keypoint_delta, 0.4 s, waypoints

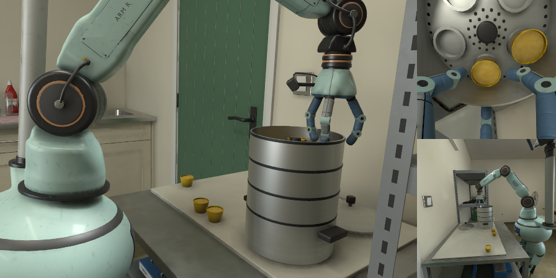R 270 128 697, 0 100 0, 51 0 86, 68, tips 0 -40 147, 34 21 148, -40 23 147. Base. Camera 394, 1 19 98, 100 -3 0

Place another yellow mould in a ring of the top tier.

R479451525499501506499501496t500498500i502500499m504498500 B500500500
